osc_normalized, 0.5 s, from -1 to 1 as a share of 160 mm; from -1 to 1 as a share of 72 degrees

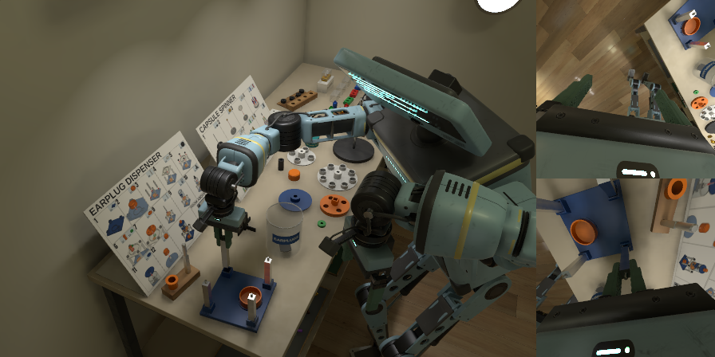R 617 -51 153, 0 0 -100, 84 -54 0, 15. L 398 291 356, 0 -1 -100, 0 -100 1, 110. Base. Camera 700 780 1048, -18 -75 -63, -97 23 1

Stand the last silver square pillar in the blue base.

[-0.008, -0.006, -0.099, -0.007, 0.001, 0.000, 0.87, 0.000, 0.000, 0.000, 0.000, 0.000, 0.000, -1.00, 0.000, 0.000, 0.000]
